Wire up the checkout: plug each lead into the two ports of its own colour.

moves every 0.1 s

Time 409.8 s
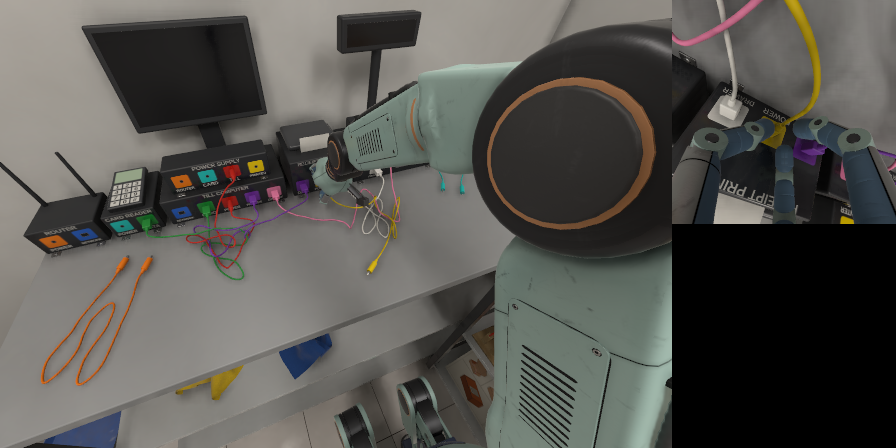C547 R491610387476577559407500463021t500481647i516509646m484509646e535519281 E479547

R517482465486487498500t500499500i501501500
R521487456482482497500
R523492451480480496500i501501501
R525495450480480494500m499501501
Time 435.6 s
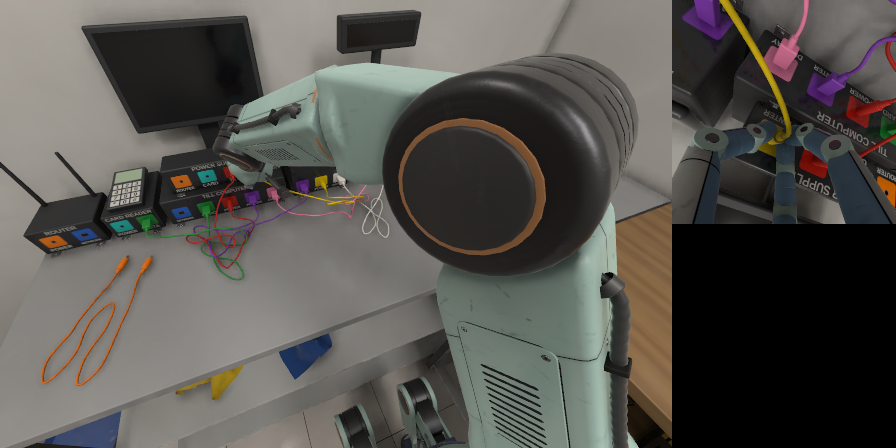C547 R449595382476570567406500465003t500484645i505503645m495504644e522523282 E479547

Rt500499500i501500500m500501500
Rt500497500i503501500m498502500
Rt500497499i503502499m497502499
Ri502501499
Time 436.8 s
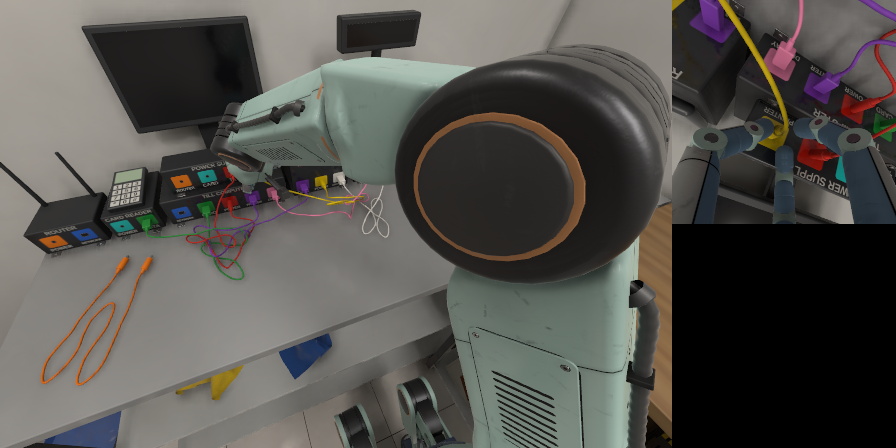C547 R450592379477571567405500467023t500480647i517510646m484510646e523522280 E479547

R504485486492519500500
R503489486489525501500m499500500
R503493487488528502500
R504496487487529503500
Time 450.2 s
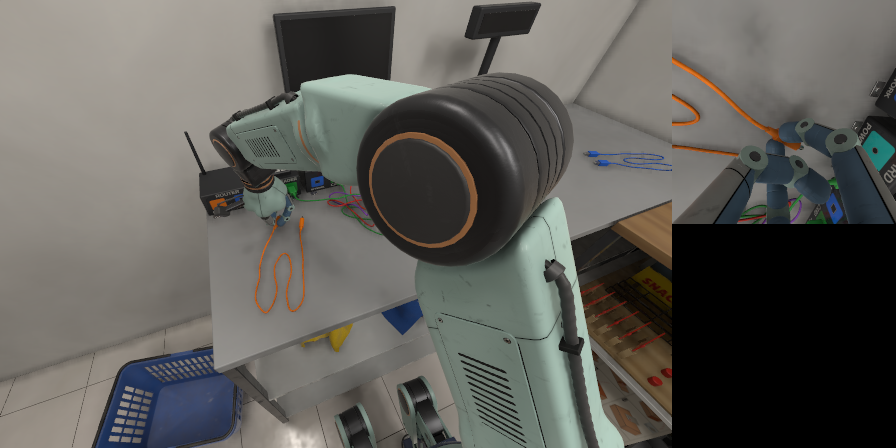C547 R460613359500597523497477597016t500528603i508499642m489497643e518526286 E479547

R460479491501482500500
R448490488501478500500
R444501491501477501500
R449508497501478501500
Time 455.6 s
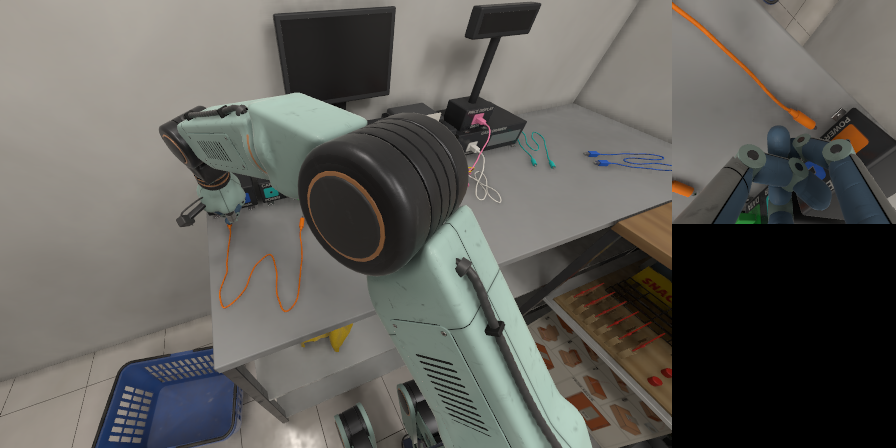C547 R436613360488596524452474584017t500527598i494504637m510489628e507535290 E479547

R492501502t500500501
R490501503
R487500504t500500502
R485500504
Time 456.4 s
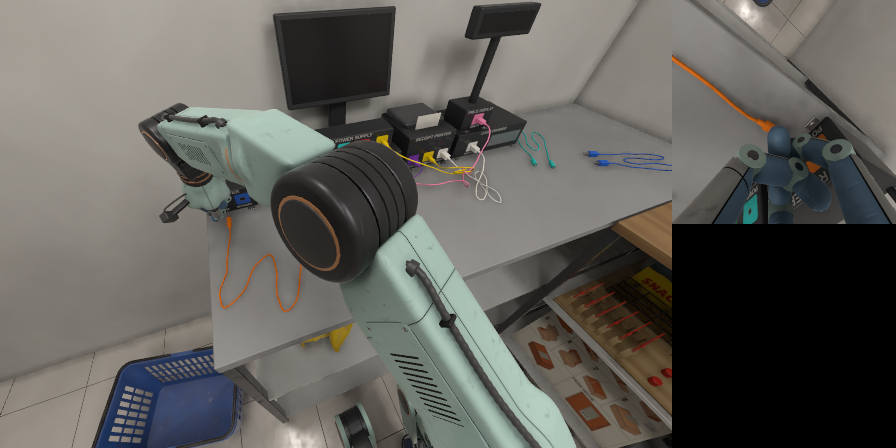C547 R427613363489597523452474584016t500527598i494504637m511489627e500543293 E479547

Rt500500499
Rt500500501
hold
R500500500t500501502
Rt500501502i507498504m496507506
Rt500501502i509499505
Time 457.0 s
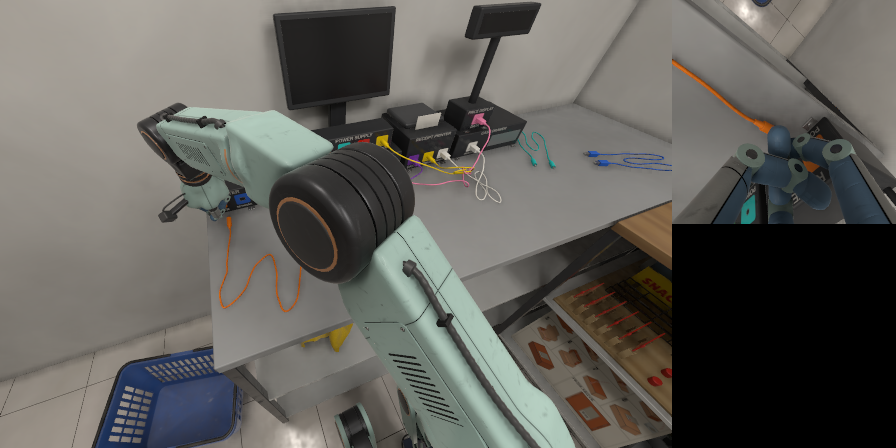C547 R426613363489597523452474584017t500527599i495504637m511490628e500543293 E479547

hold
Rt500499499i507499502m495505506
Rt500499499i506500501m495505505
Ri506500501m494505505
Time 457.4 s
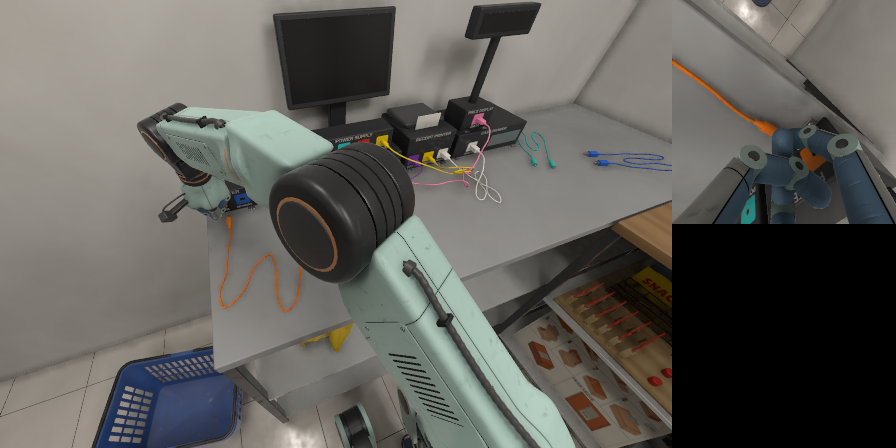C547 R426613363489597523452474584013t500527599i505506643m507494632e500543293 E479547

Rt500500498i506501501m494505505
Ri506501501m494505505
Rt500500499i506502501m494505505
Rt500500501i506502502m494504505
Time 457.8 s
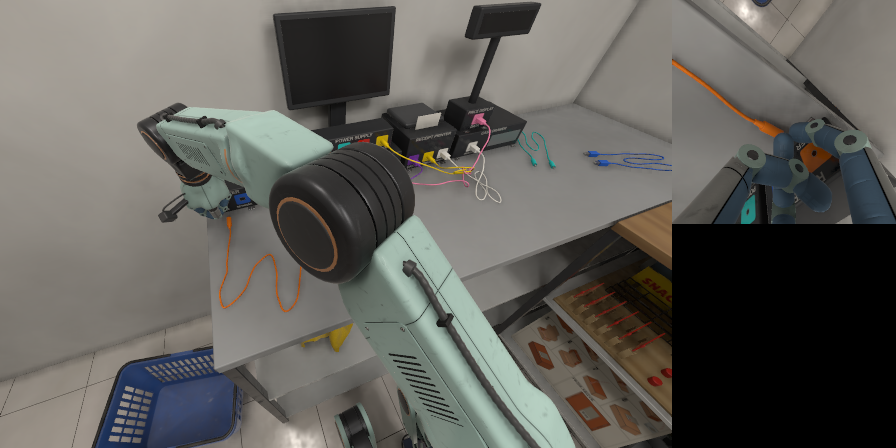C547 R426613363489597523452474584012t500527597i513508644m501499638e500543293 E479547

Rt500500502i506503502m493504505
Rt500501502i506503502m494504504
Ri505503501m494503503
R500499499t500501503m484509505
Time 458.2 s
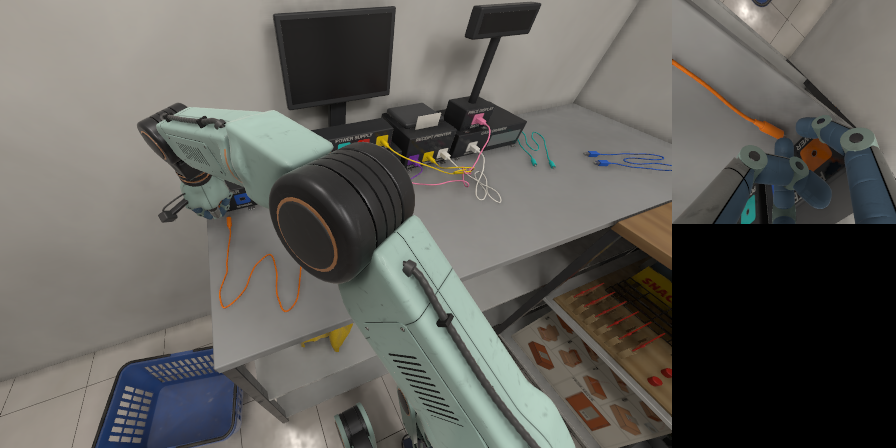C547 R426613363489597523452474584022t500528600i519511647m493504643e500543293 E479547

R501494496
R504487494500501500500
R510482498499507500500
R515483503497512500500
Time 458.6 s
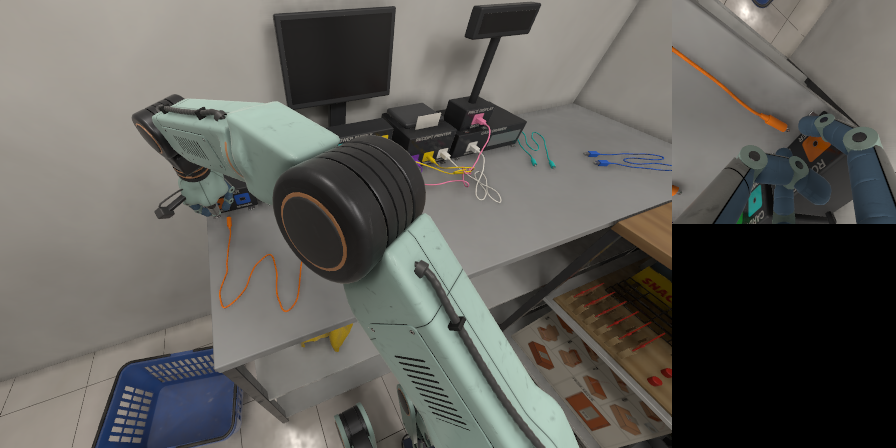C547 R429608361489597524456474586034t500528602i521512647m480511647e502540292 E479547

R513493507497512500500m499501500
R509504507498510500500
R505511504499506500500
R502512502
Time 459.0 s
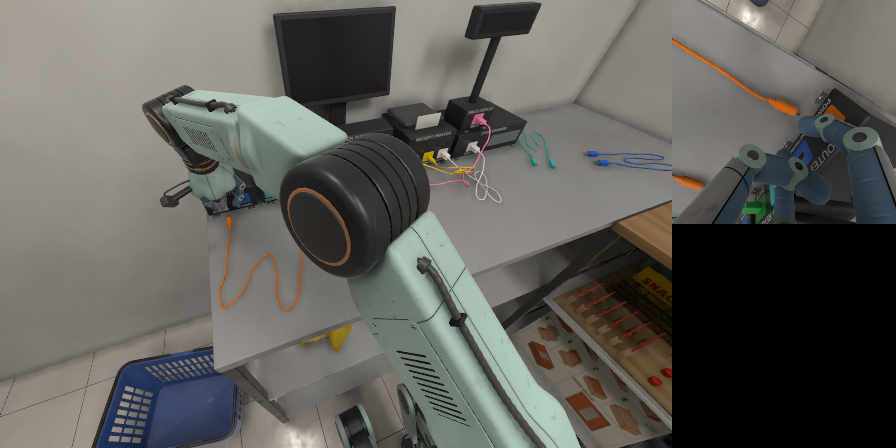C547 R433607364492597522468477592035t500528602i521512647m479512647e503541293 E479547

hold
R500502500
hold
hold
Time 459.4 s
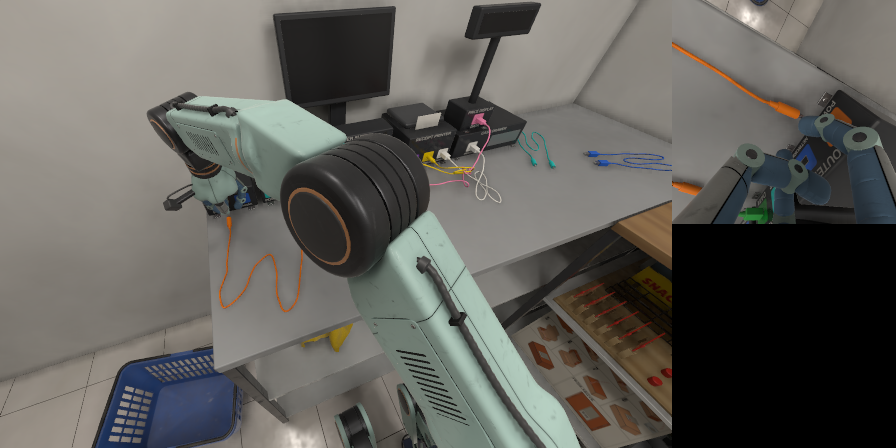C547 R433610364492597522469477592035t500528602i521512647m479512647e502541293 E479547

R500501500
R499502499
R498503498
R498504498
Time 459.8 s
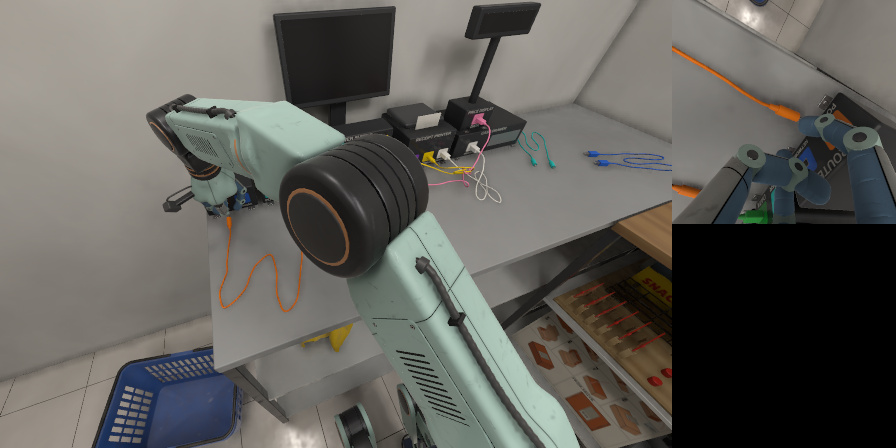C547 R433611363492597522469477592035t500528602i521512647m479512647e502541293 E479547

R498504498500501499500
R498504498
R498504497
R499504497
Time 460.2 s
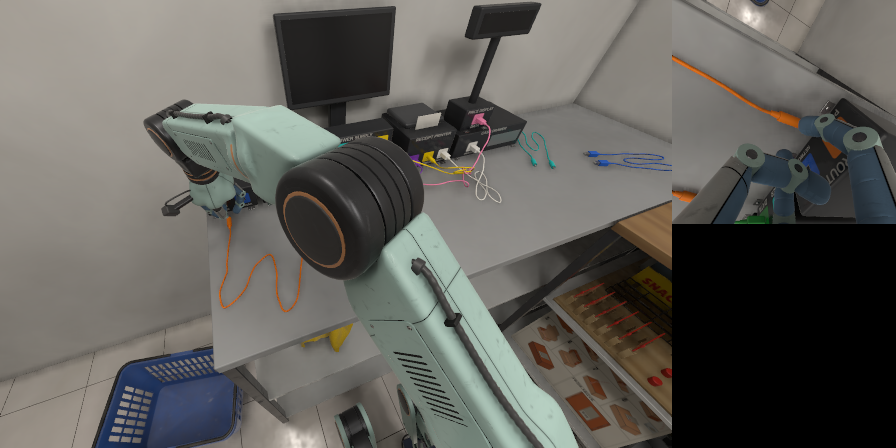C547 R432613362493597522470477593035t500528602i521512647m479512647e501541293 E479547

R499503498
R498503498
R498504498
R498504498
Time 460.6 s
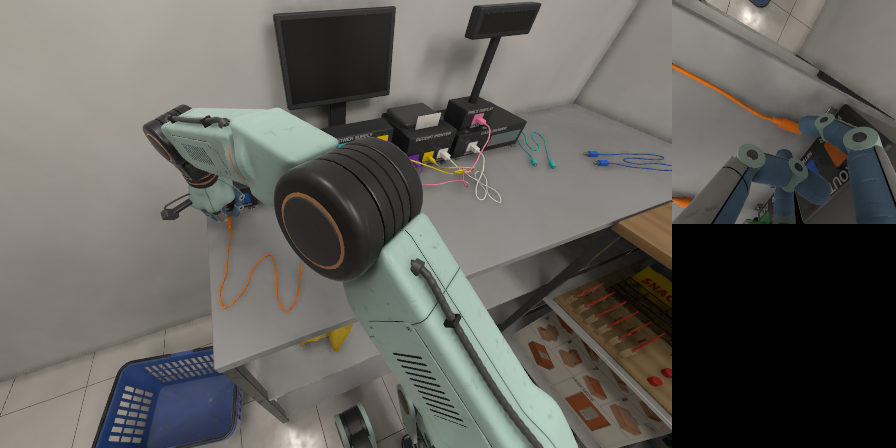C547 R431614362493597522470477593035t500528602i521512647m479512647e501541293 E479547

R498504498
R499505499
R500505500
R501505500
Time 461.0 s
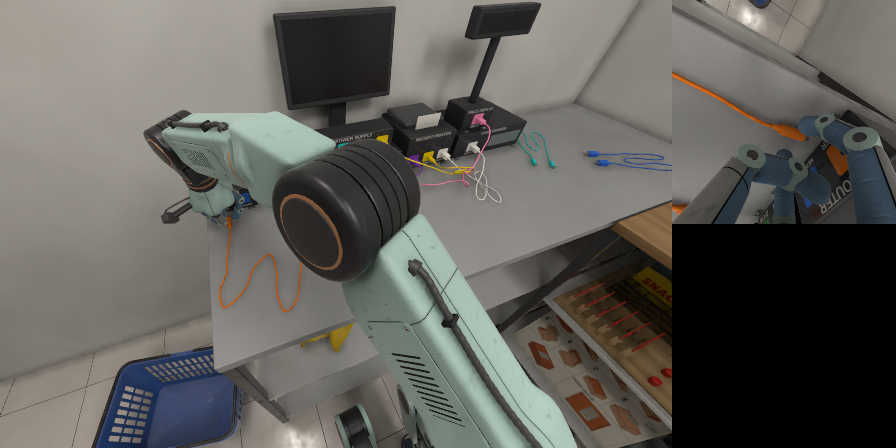C547 R431616361493597522470477593035t500528602i521512647m479512647e501542293 E479547

R500505500
R500505500
R500505500
R500504500
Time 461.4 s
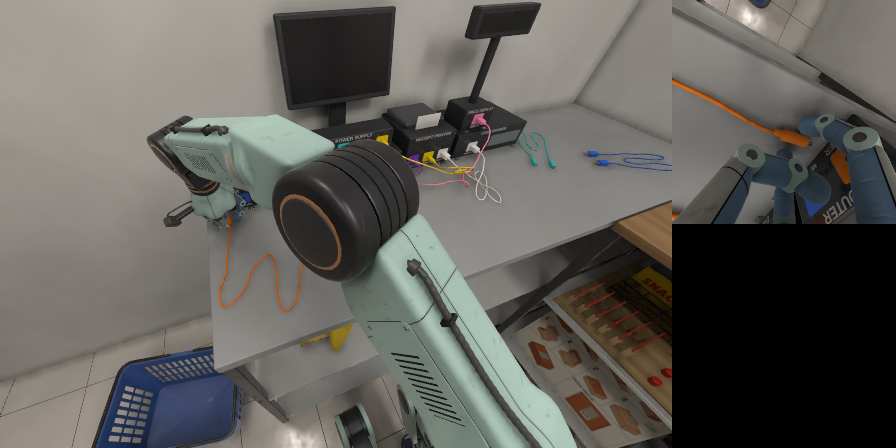C547 R431618361493597522470477593035t500528602i521512647m479512647e501542293 E479547

R500504500
R500504500
R500504500
R500500500i501500500
hold
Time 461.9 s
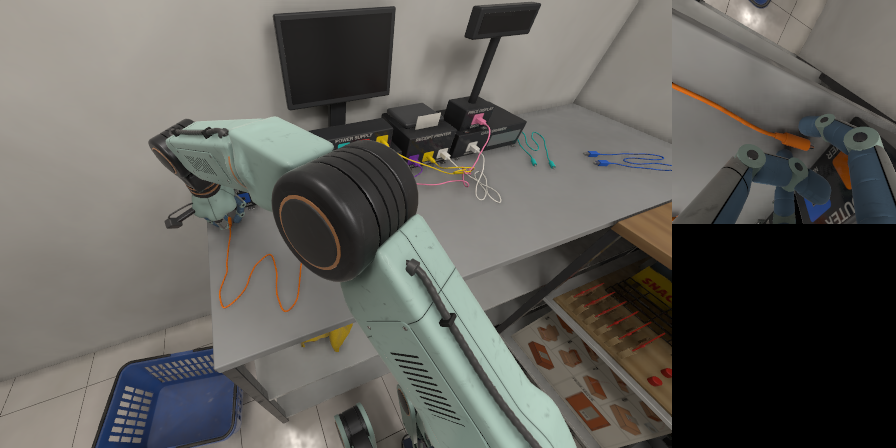C547 R431619361493597522470477593035t500528602i521512647m479513647e500542293 E479547

hold
hold
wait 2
R500499500
hold
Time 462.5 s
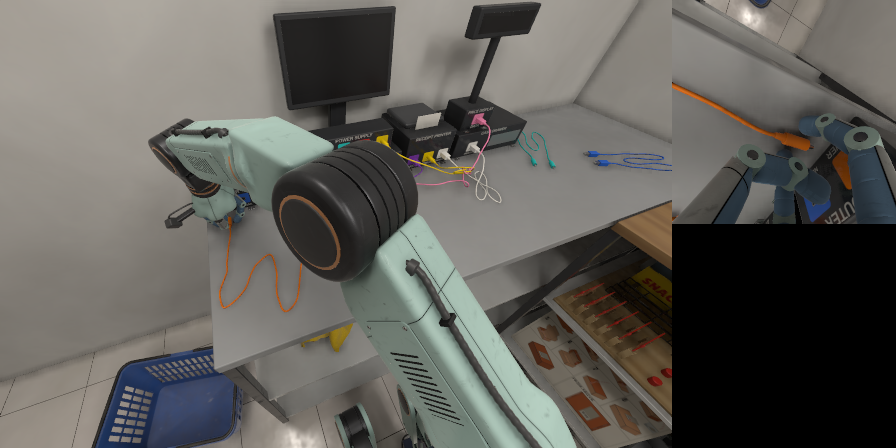C547 R431619361493597522470477593035t500528602i521512647m479513647e500542293 E479547

R500499500
hold
hold
hold
Ri491495500m508495500
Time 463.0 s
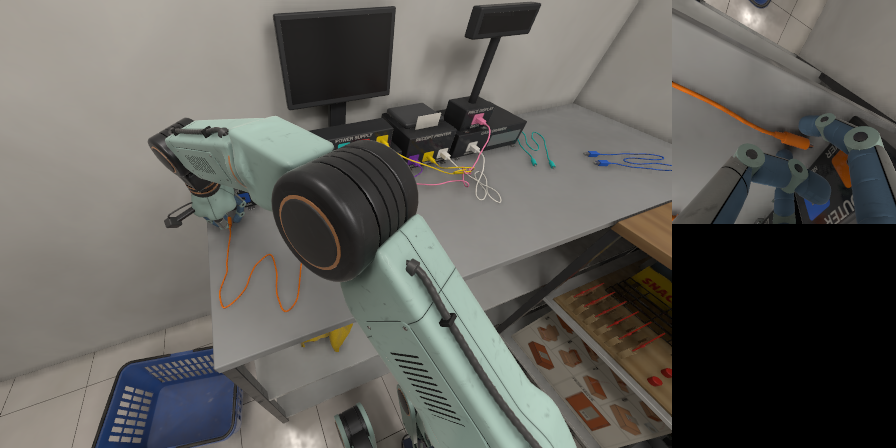C547 R431619361493597522470477593035t500528602i521512647m479512647e500542293 E479547

Ri480489493m520488492
Ri479488492m521488491
Ri482490491m518490491
Ri478490486m521490487
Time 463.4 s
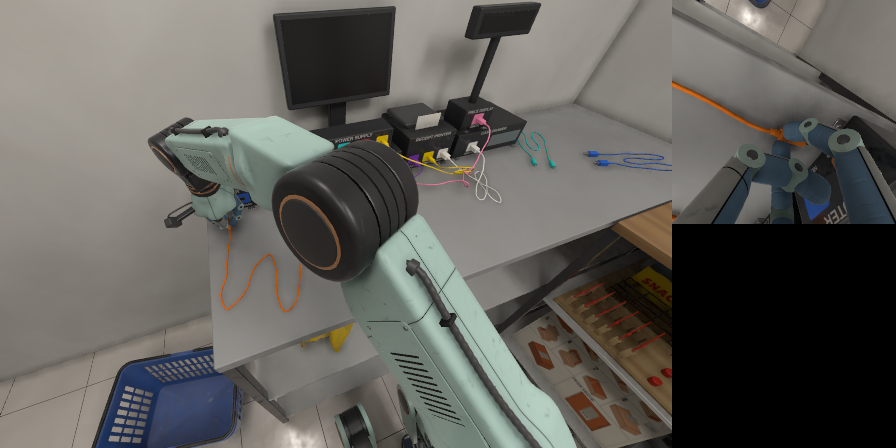C547 R431619361493597522470477593016t500528602i510501644m490502644e500542293 E479547

Ri477492485m522492486
Ri477494486
Ri478497487m522497487
hold
hold
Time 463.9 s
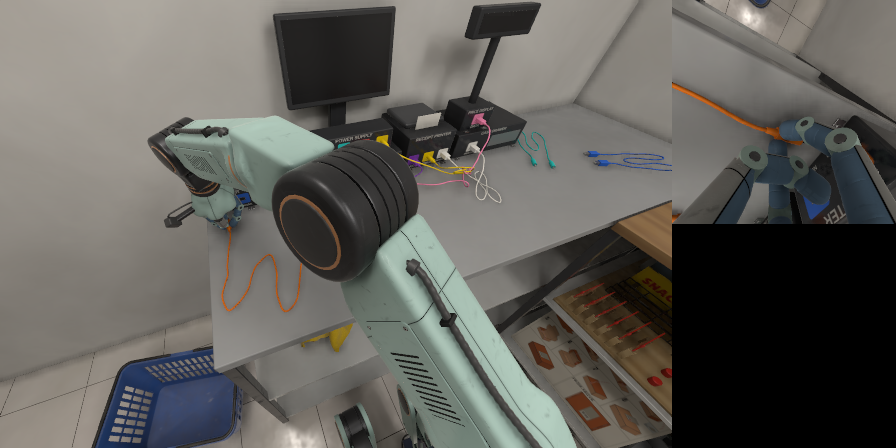C547 R431619361493597522470477593016t500528602i510498643m490499643e500542293 E479547

R500494500
R500487499
R500478496
R500475492501500501500
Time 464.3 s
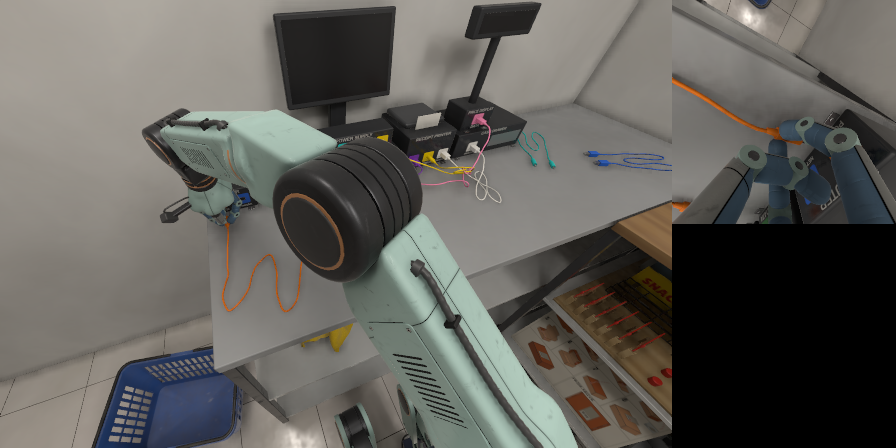C547 R431613360493597522470477593016t500528602i510498643m490499643e501541292 E479547

R499483486
R498494484502499501500
R494504498
R491508515
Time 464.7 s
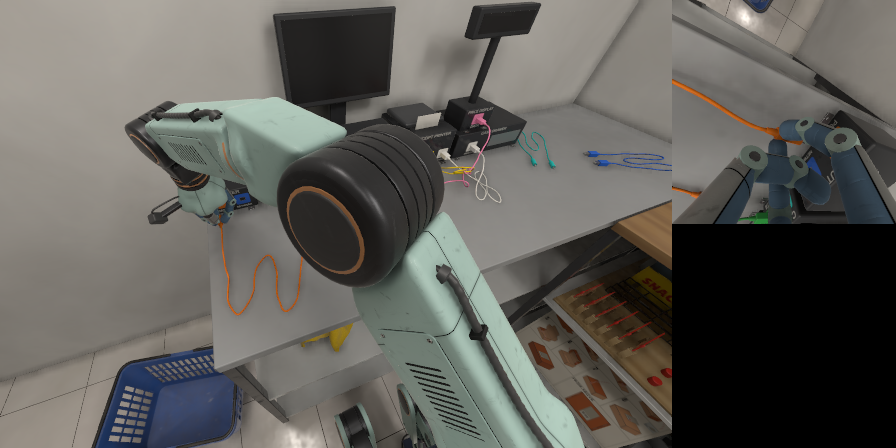C547 R429610357492597524469474592016t500528602i510498643m490499643e503537289 E479547

R492508519
R495505513
R498502505
hold
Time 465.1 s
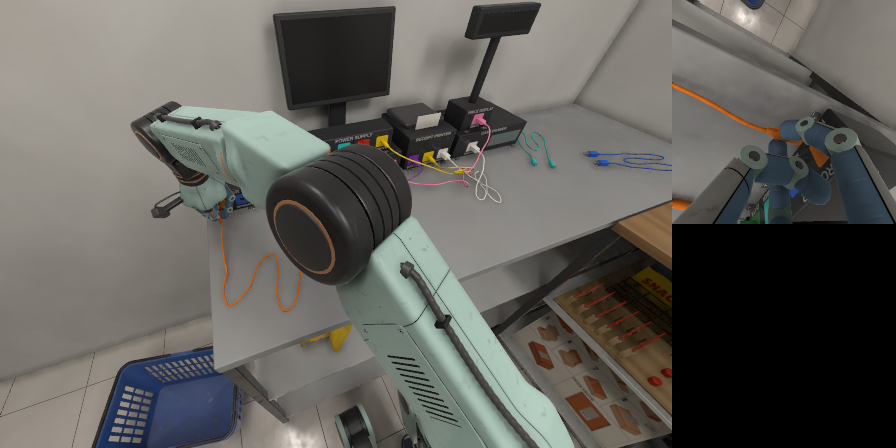C547 R427612362492597524469475592016t500528602i510498643m490499643e499543293 E479547

hold
hold
R498499505501500500500
R496499510501501500500
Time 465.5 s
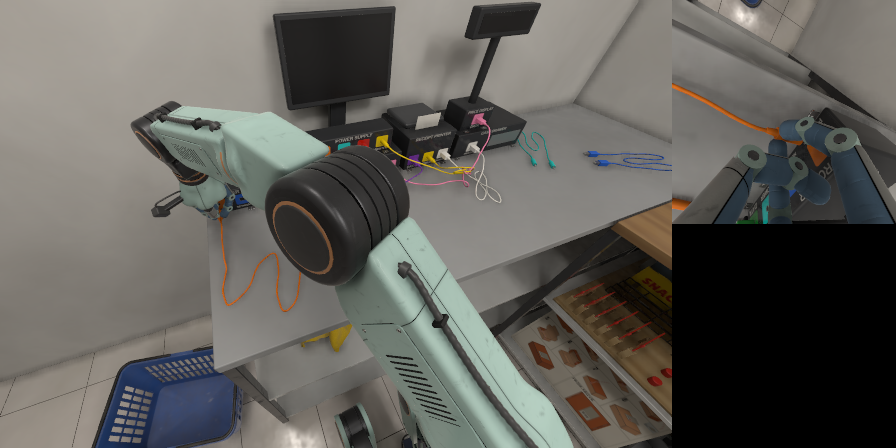C547 R427612364492597525469474592016t500528602i510498643m490499643e499544293 E479547

R496500509
R498499506
R499499505
R498500505
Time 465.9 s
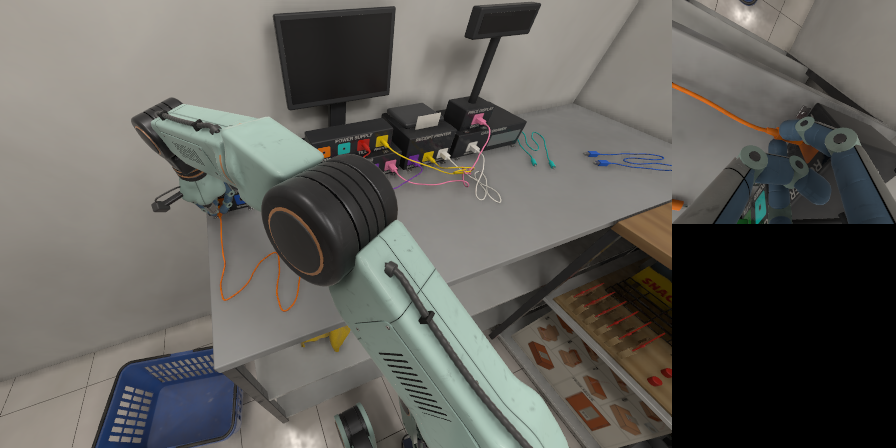C547 R426612366492597525470474592016t500528602i510498643m490499643e497547295 E479547

R498500505
R499500504
R499500504
R498500504501500500500
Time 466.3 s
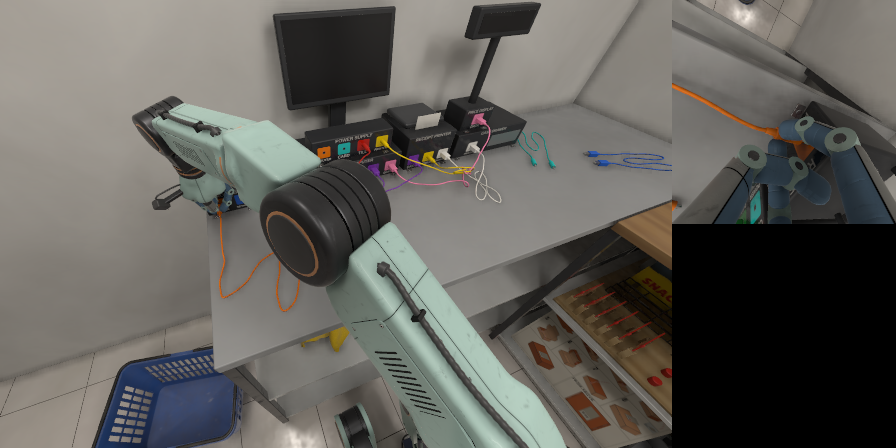C547 R425612368492597525470474592016t500528602i510497643m490498643e496549296 E479547

R499500503
R499499503502500501500
hold
hold
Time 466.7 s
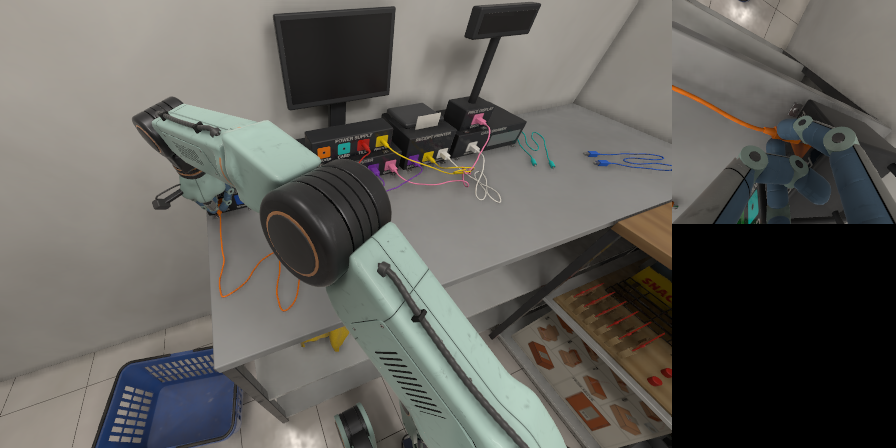C547 R425612369491596526470472591017t500528602i510496643m490497643e496549296 E479547

hold
R499500502
R499501502
R499501502501500501500
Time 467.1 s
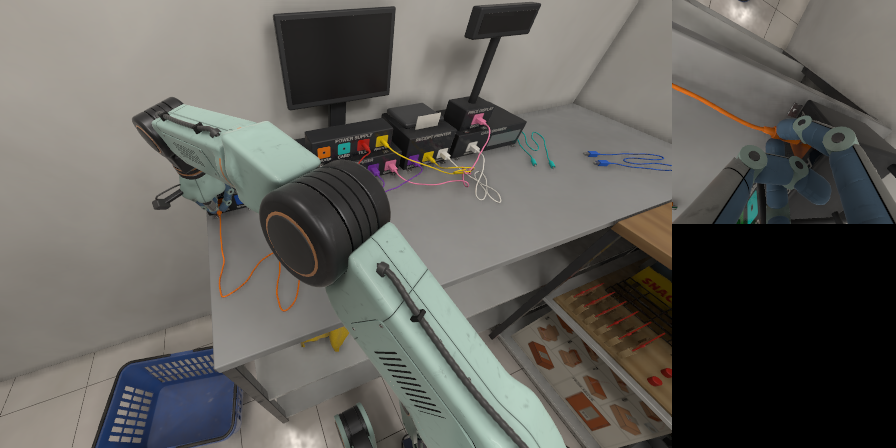C547 R425612369491596526470472591017t500528602i510496643m490496643e496549296 E479547

R498500502
R499500503501500500500
R500501503501500500500
R501500503
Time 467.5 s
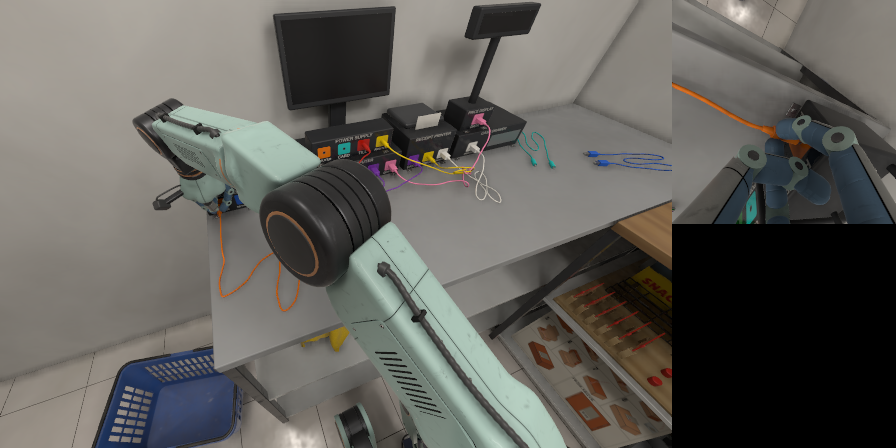C547 R425612369491596527470471591017t500528602i510495643m490495642e496549296 E479547

R501499503501500501500
R500499503502500501500
R499500502503500501500
R499501500504500501500
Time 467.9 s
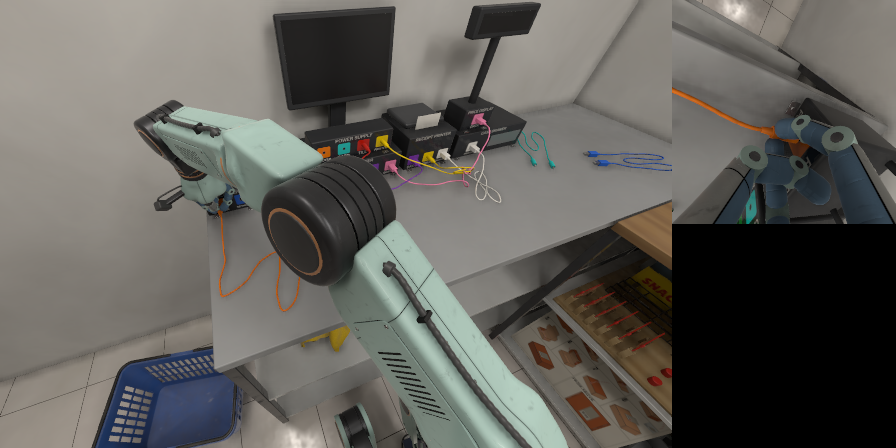C547 R425612369490595530471468590018t500528602i510494642m490495642e497548295 E479547

R500500500506500502500
R500499499506500503500
R500499499505500502500
R500500499503500501500
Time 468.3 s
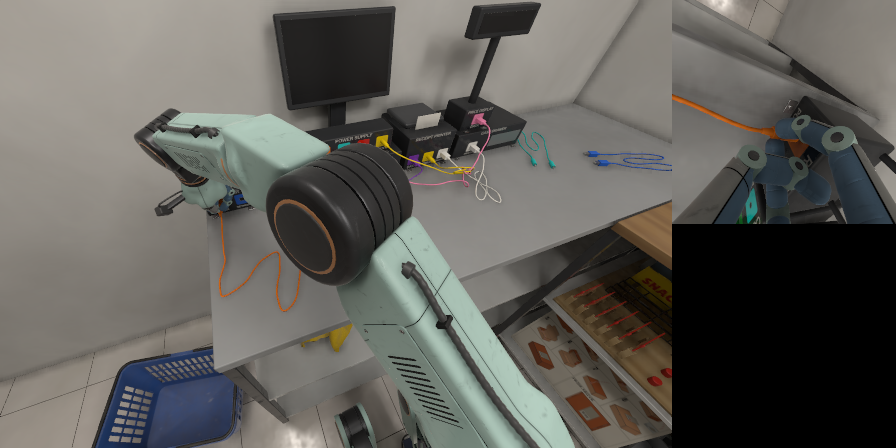C547 R425612369488592537472461588018t500528602i510494643m490496643e499543292 E479547

hold
hold
hold
Ri499503499m501503499
Ri512507499m488507499
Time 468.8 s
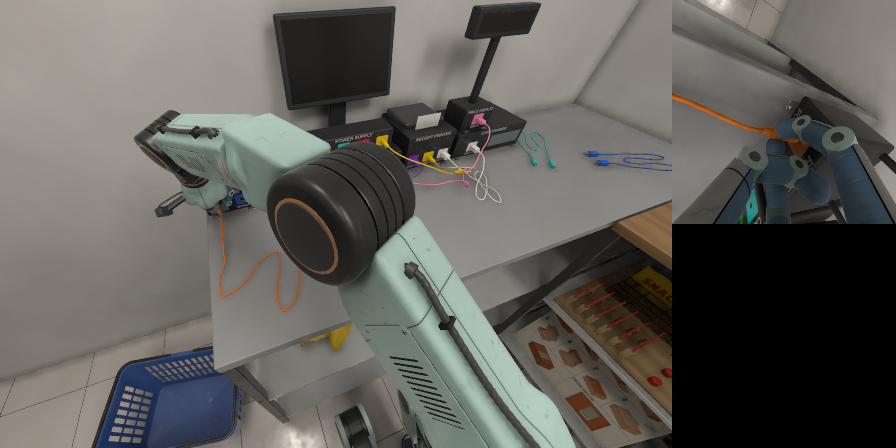C547 R425612369488592537472461588017t500528602i510495643m490496643e500542292 E479547

hold
Ri512506498m488507498
R500500500i510510503m490510503
Ri504510504m496509504
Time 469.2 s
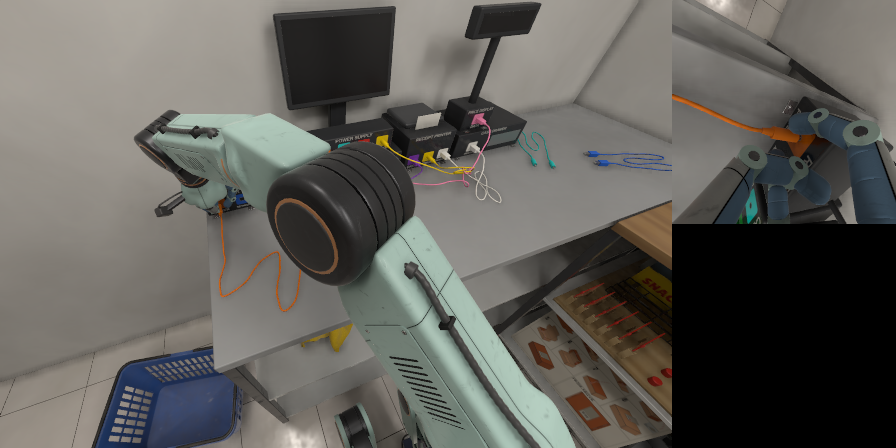C547 R425612369487592537472460587033t500528602i522503641m478505641e500542292 E479547

Ri500508505m500507505
Ri498504503
Ri497502502
Ri495503502m502500501
